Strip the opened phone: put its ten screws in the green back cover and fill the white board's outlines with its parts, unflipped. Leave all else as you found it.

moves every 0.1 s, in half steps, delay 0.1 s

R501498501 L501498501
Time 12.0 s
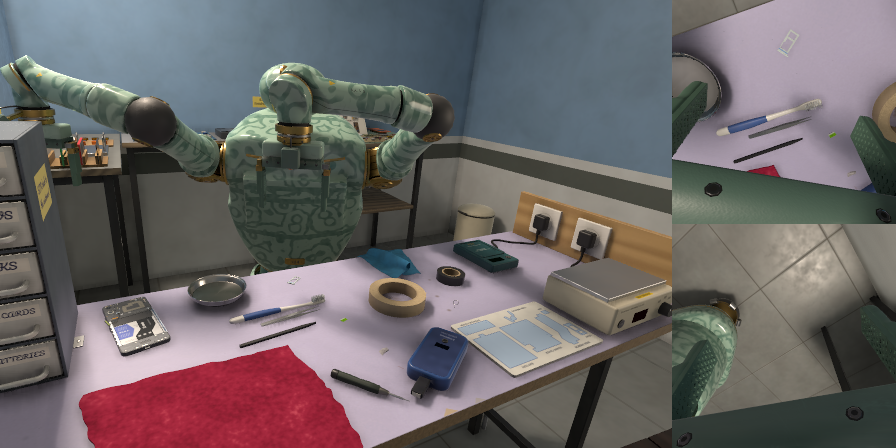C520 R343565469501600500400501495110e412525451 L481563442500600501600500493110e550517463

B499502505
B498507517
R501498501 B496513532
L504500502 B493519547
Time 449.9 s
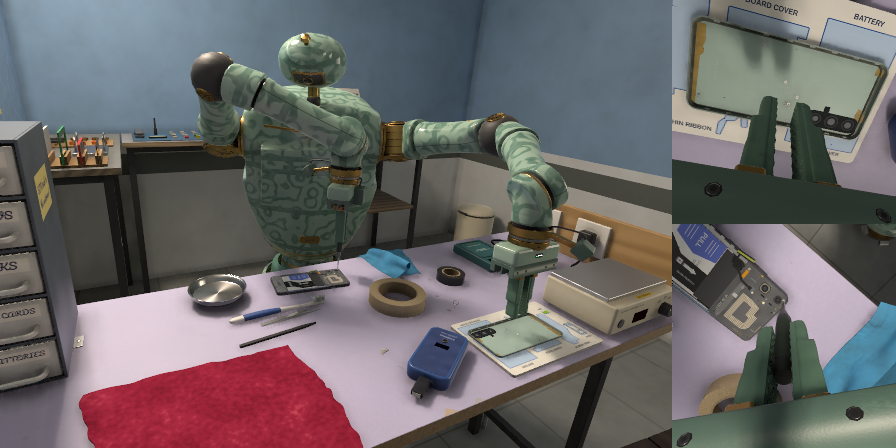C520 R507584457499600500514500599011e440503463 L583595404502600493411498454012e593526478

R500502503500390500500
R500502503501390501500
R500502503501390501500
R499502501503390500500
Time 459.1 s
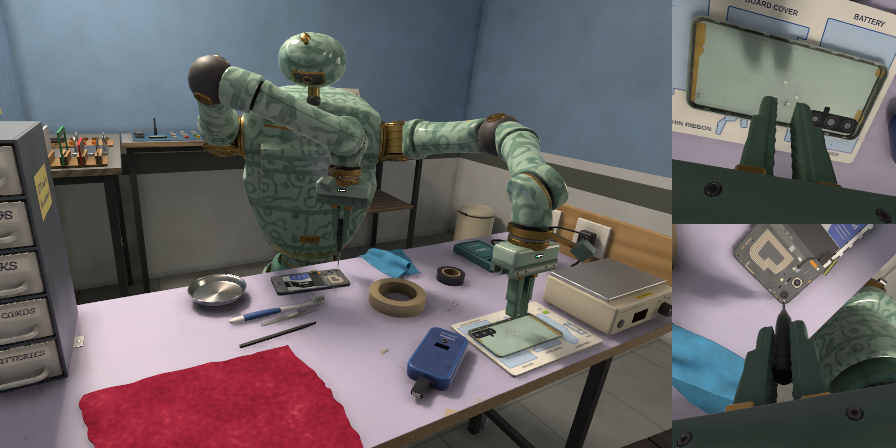C520 R507584458500600500400500509011e439504462 L583595404502600493411498454012e593526478

R499502501501390501500
R497502500501392501500
R497502500501400501500
R497502500500436500500
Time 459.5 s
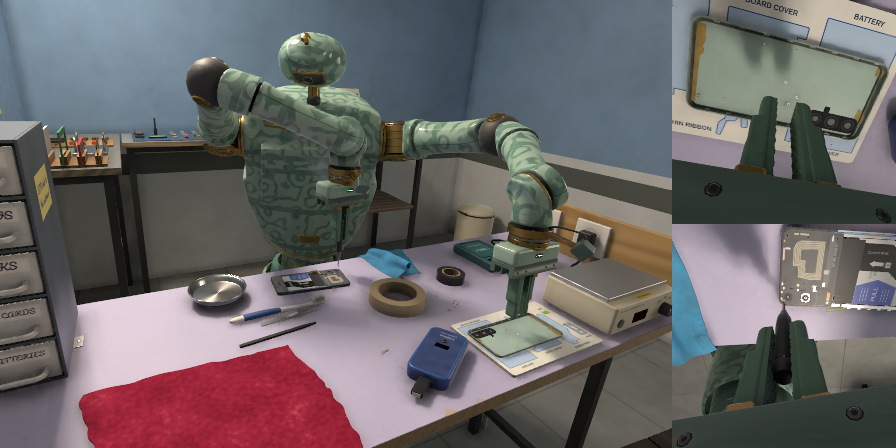C520 R506584458500600500425500434011e438505461 L583595404502600493411498454012e593525478

hold
hold
hold
R501496501
R501492501501502501500
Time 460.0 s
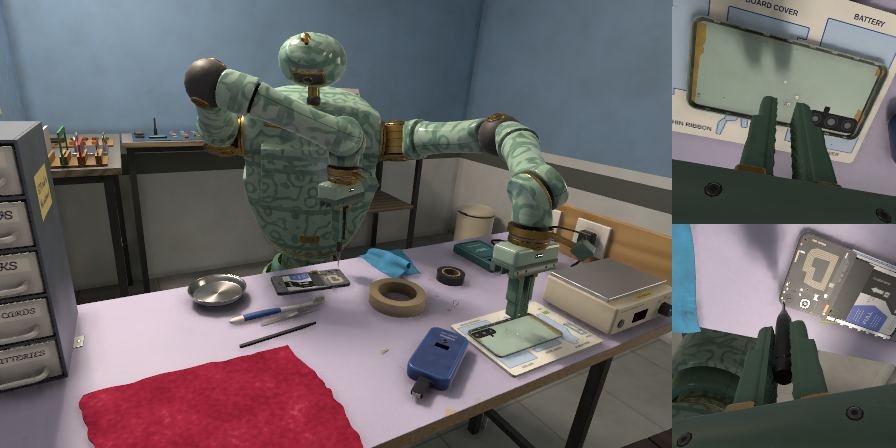C520 R506584458501600500438500421011e438506461 L583595404502600493411498454012e593525478

R501490501500512500500
R500490503500530500500
R500492503500564500500e504488507
R501494501499596499500
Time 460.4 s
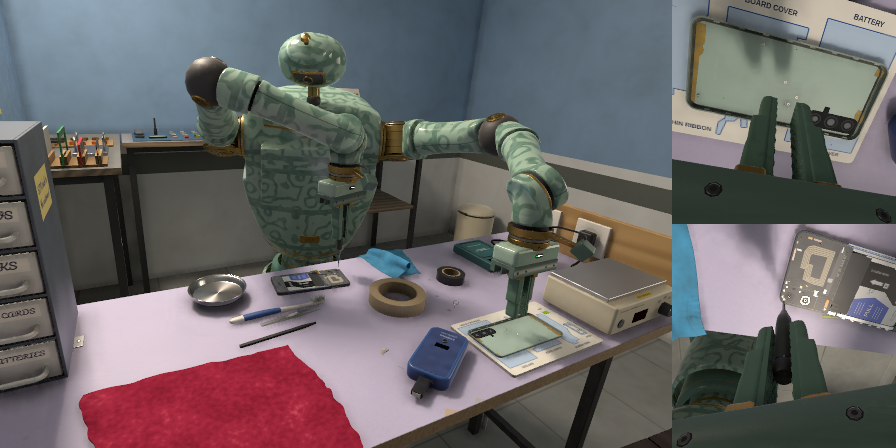C520 R506582458500600500430500429011e438505461 L583595404502600493411498454012e593525478

R501496501499610499500
R500498503499612499500
R501498501499614499500
R501500501499612499500
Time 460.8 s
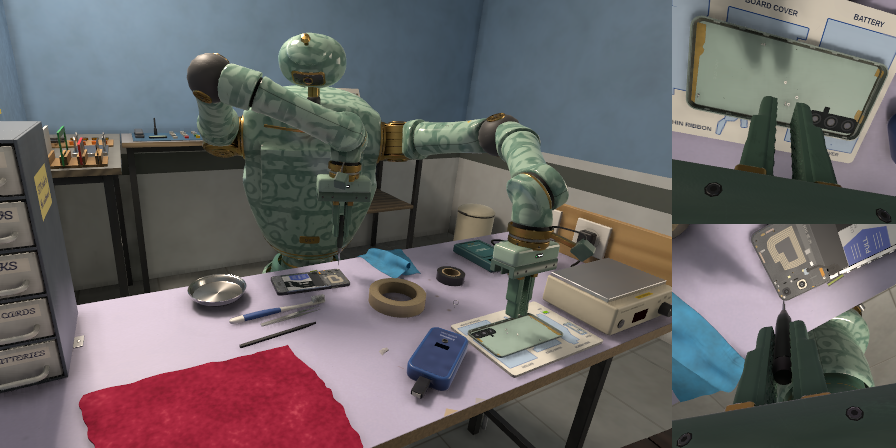C520 R507582458500600500400500499011e439503462 L583595404502600493411498454012e593526478

R500500500499614499500
R500498500499612499500
R501498501499612499500e507490507
R501500501499614499500
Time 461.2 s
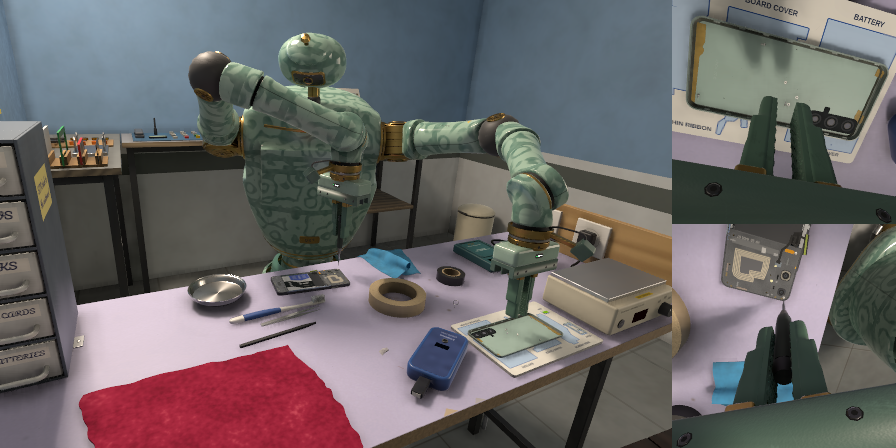C520 R507582458500600500433500575011e439502463 L583595404502600493411498454012e593526478

R501498499499614499500
R500498500499612499500
R500500500499612499500e505488509
R500500500499614499500
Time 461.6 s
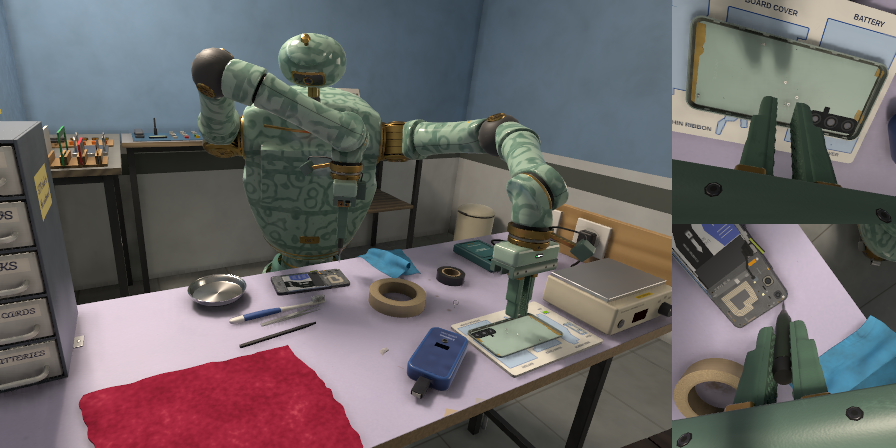C520 R507582457500600500513500599011e441501464 L583595404502600493411498454012e593526478

R499498499499614499500
R497498500499612499500
R499498501499612499500
R499498501499612499500e509484513
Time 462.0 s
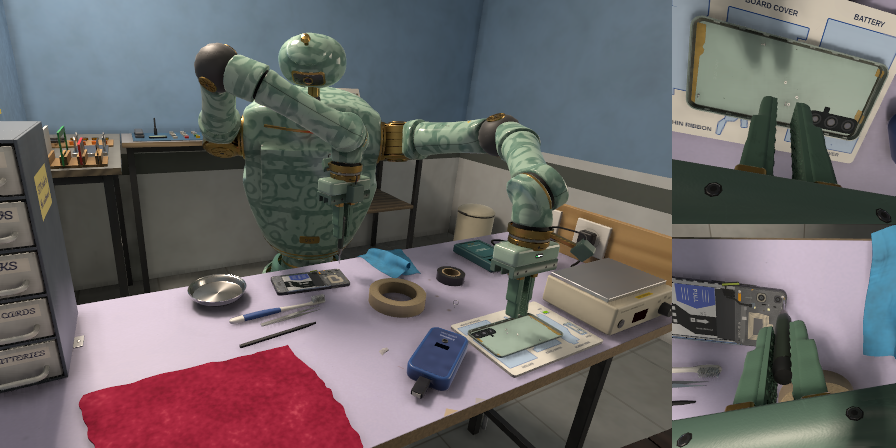C520 R507582457500600500584500555011e442498466 L583595404502600493411498454012e593526478

R499500501500614500500
R499500501499612499500
R497498500499612499500
R497498503499614499500
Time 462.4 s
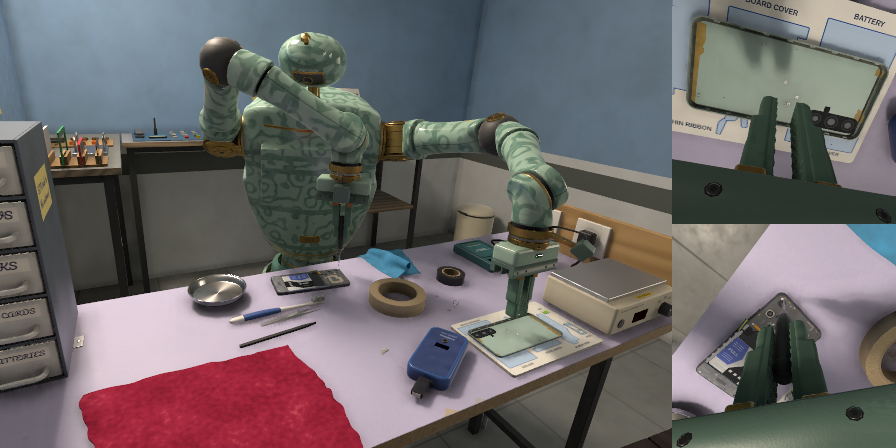C520 R507582457500600500596500473011e443495469 L583595404502600493411498454012e593526478

R500498503499614499500
R500500503500604500500e504496504
R499498501500566500500
hold
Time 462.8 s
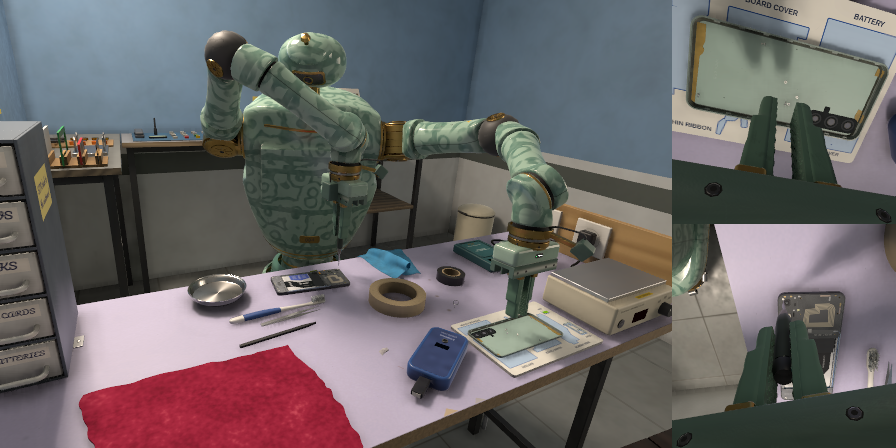C520 R507582458500600500545500411011e445493471 L583595404502600493411498454012e593525478

hold
R500500500500500500500
R500500500
R499504501
